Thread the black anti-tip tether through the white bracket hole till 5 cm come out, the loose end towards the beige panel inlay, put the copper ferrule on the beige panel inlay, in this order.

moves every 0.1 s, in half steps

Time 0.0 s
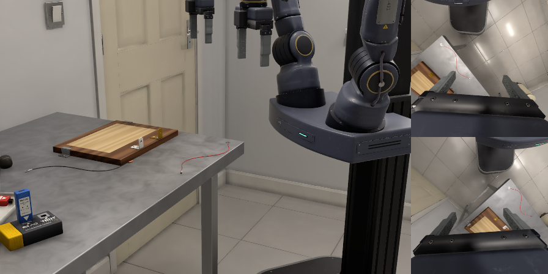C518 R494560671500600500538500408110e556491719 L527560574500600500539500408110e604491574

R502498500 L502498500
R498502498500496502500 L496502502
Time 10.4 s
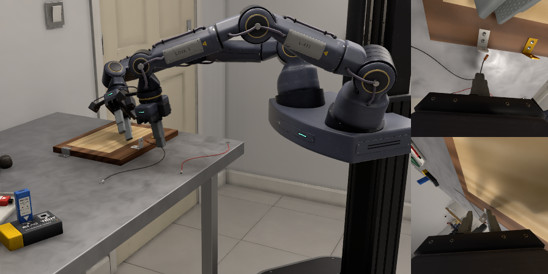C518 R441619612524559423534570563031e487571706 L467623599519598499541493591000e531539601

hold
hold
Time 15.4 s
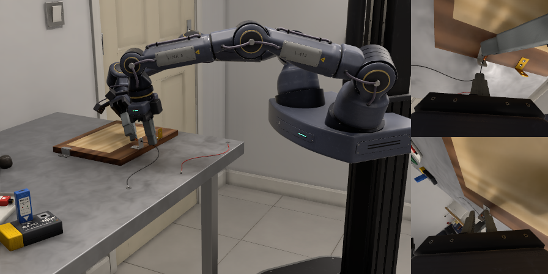C518 R445619610524559423534570563020e488570708 L461622603518598502527493596000e528549602

hold
R504498498502500500496
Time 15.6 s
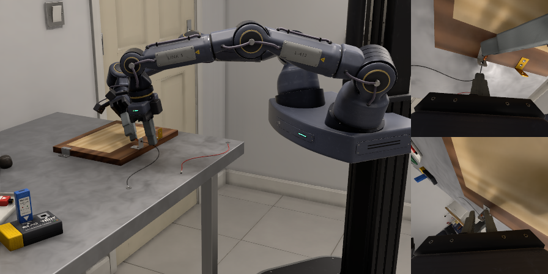C518 R445619610524559423534570563020e488570708 L461622603518598502527493596000e528549602

R508500497
R513502493500500500500
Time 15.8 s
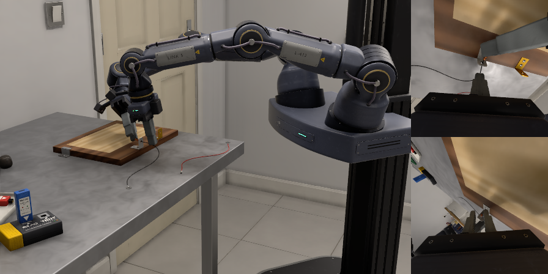C518 R446619610524559423534569564016e488570708 L461622603518598502527493596000e528549602

R517504494
R517504492
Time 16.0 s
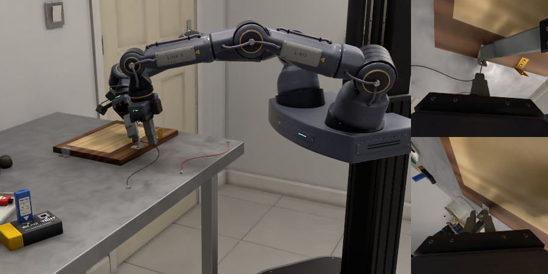C518 R447620609524559423534569564016e488570709 L461622603518598502527493596000e528549602

R517504492
R515502493
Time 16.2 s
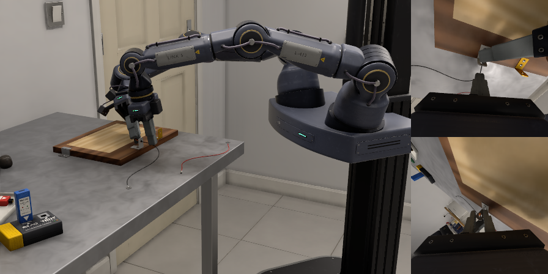C518 R449621608524559423534569564016e488570709 L461622603518598502527493596000e528549602

R510500497
R506500499
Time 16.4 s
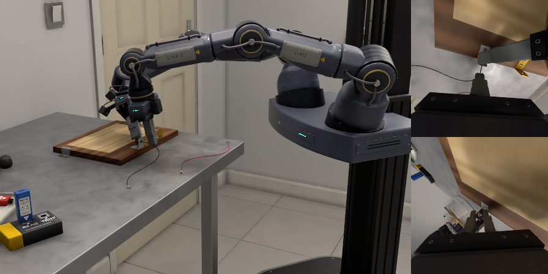C518 R449621608524559423534569564016e488570709 L461622603518598502527493596000e528549602

hold
R502498498500500500484
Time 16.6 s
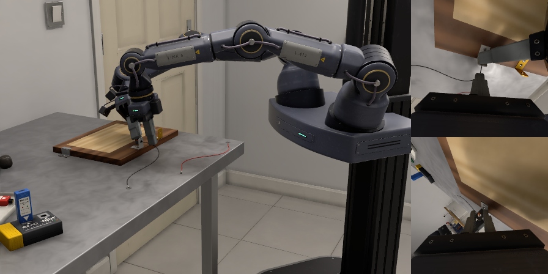C518 R449621608524559423534569564016e488570709 L461622603518598502527493596000e528549602

hold
hold
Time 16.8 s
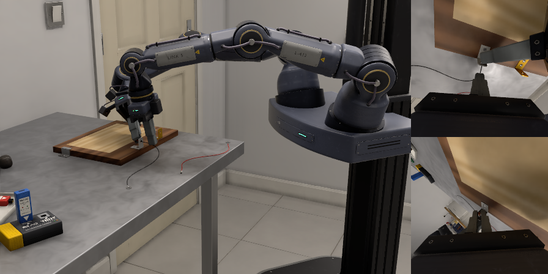C518 R449621608524559423534569563004e488570709 L461622603518598502527493596000e528549602

hold
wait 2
L504498498500500500518
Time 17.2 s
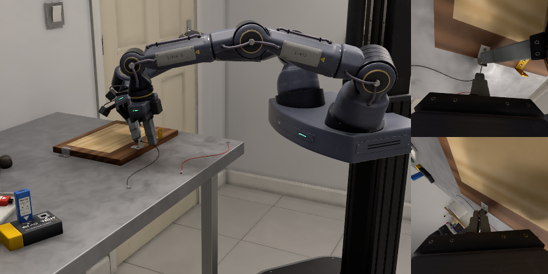C518 R449621608524559423534569563004e488570709 L461622603518598502527493596000e528549602

hold
hold
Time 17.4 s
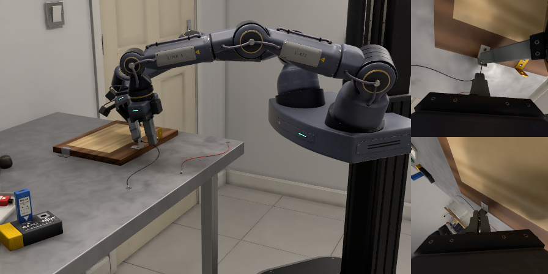C518 R449621608524559423534569563004e488570709 L461622603518598502527493596005e528549602

hold
L504498500
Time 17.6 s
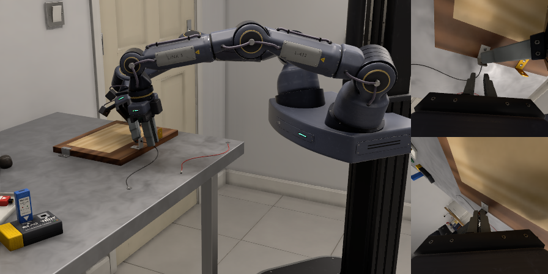C518 R449621608524559423534569564004e488570709 L461622603519598502527493596018e528550602

hold
hold
hold
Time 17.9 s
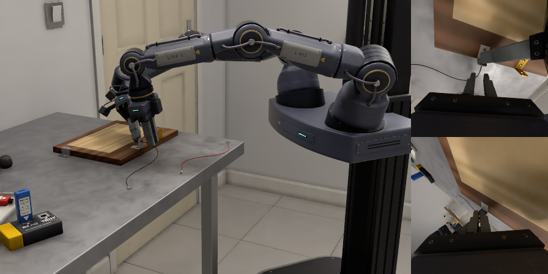C518 R449621608524559423534569564004e488570709 L461622603519598502527493596018e528549602

L504492498
R504498498 L506484497
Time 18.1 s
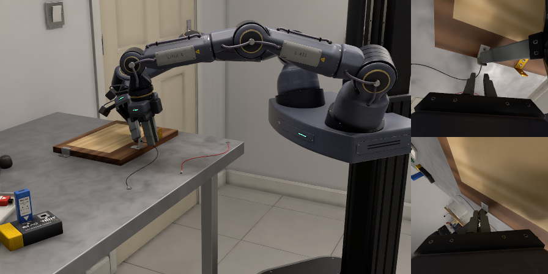C518 R449621608524559423534569564004e488570709 L461621603519598502527493596018e528549602

R500498500502500500500 L511472493
R496498504504502500500 L517462490
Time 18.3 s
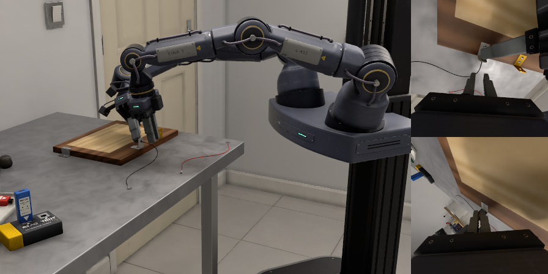C518 R449621608524559423534569564004e488570709 L462618602518598502527493596018e529547602

R487498509508502499500 L528454485
R481498512510504499500 L540450480
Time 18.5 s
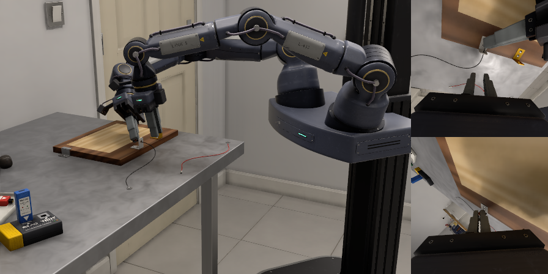C518 R447621609524562425535567566004e488569708 L465613601518598502527493596018e531541601

R478498516514504499500 L551448475
R478500522516506498500 L557448474e542420478
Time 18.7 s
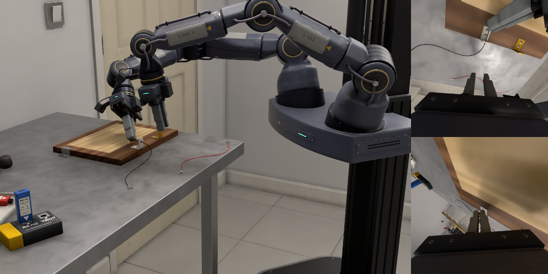C518 R444621611523565428536563569004e487567707 L470608598518598502527493596018e535532600

R479502528522506498500 L557450474e543430476
R480504534526508499500 L551456477
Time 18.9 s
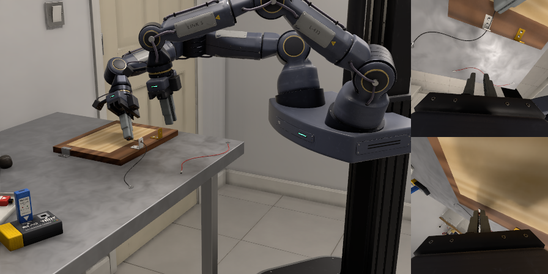C518 R442621614521571433539557572004e487565705 L476603596518598502527493596018e540524598

R482504538528508499500 L540466484500500500500
R482504538528506497500 L527478489
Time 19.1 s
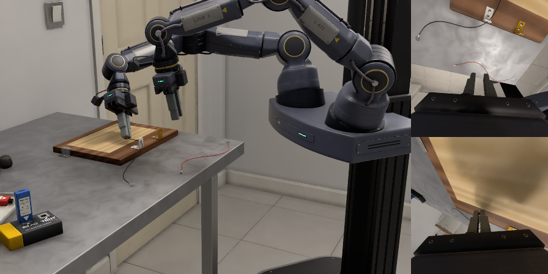C518 R440622618520577439541549576004e487562704 L479600594518598502527493596018e543518597

R482504540528506497500 L513490493
R484504543528506499500 L504496496
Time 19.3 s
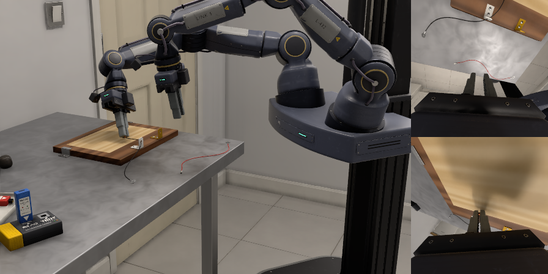C518 R438623622520583447544541580004e487560701 L480600594518598502527493596018e545517596

R487500547526504501500
R488500553524502500500 L504498500
